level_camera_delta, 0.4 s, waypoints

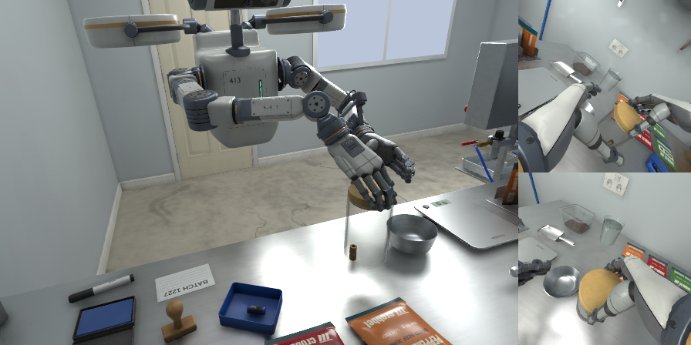R 228 346 616, 28 95 15, 45 0 -89, 94, tips 15 -8 124, 21 101 125, 4 101 125, -12 97 122, -27 96 106. L 271 339 711, -47 31 -83, -87 0 49, 96, tips 15 25 116, 21 -118 117, 4 -119 117, -12 -119 114, -28 -116 93. Camera 526, -3 42 91, 100 6 0

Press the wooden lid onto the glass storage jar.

R500511500500500500485t500522503i499486502m500493501r501496500l500500500 L500500500t500500500i500500500m500499500r500500500l500500500
